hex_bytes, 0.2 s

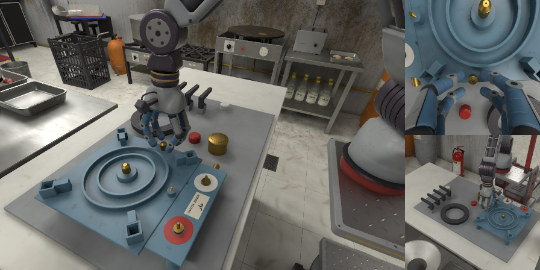R -80 335 423, -5 99 -9, -91 0 42, 27, tips 18 -22 147, 18 21 147, -18 22 147, -18 -22 147. Base. Camera 417, 3 59 80, 100 -4 0

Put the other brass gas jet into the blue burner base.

7FA8048107F57537F6C8C800800800800800800800800800800800800800800800
